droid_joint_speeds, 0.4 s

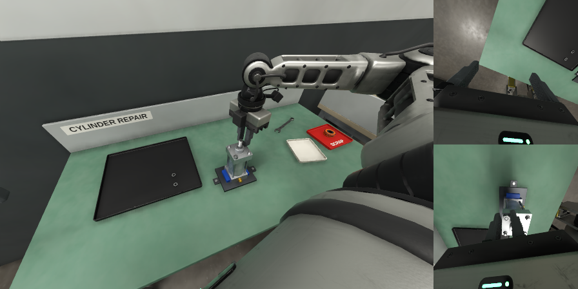R joints 105 76 -105 124 -87 88 -45, 349 -305 157, 0 0 -100, -100 -6 0, 20. L joints -32 133 36 112 123 -75 42, 395 257 253, 0 0 -100, 0 -100 0, 110. Torso joints 451. Base. Head -33 45. Camera 108 -44 477, 59 -39 -71, -54 -84 0

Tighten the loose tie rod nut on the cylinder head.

[-0.11, -0.03, 0.12, -0.03, 0.00, 0.03, -2.08, 0.82, 0.00, 0.00, 0.00, 0.00, 0.00, 0.00, 0.00, 0.00, 0.000, 0.000, 0.000, 0.000, 0.00, 0.00]
